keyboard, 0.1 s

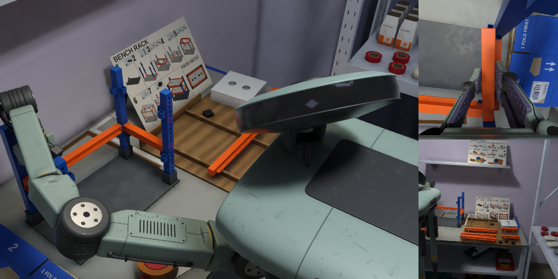R -389 848 838, 14 98 -13, -49 -4 -87, 22. Base. Camera 1043, 1 63 78, 100 -2 0

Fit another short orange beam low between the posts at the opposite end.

> a2 f2 s3 e2 x10
